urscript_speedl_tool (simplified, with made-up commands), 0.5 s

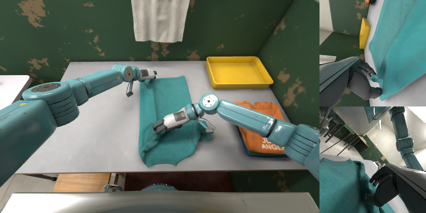R 14 556 249, -43 90 0, -87 -41 -28, 36, tips 15 21 124, 21 72 125, 4 72 125. L -72 557 558, -13 82 56, -95 7 -31, 36, tips 15 -21 125, 21 -72 126, 4 -72 125. Base. Head 0 56. Camera 594, 0 83 56, 100 0 0

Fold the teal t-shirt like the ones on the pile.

right: speedl(in_tool([-0.002, 0.005, -0.002, 0.00, 0.00, 0.00]), a=5)
right: rq_move(159)
right: set_thumb([0.000, 0.000, 0.000])
right: set_index([0.000, 0.000, 0.000])
right: set_middle([0.000, 0.000, 0.000])
left: speedl(in_tool([-0.003, 0.004, -0.002, 0.00, 0.00, 0.00]), a=5)
left: rq_move(160)
left: set_thumb([0.000, 0.000, 0.000])
left: set_index([0.000, 0.000, 0.000])
left: set_middle([0.000, 0.000, 0.000])
set_base([0.000, 0.000, 0.000])
set_head([0.00, 0.00])
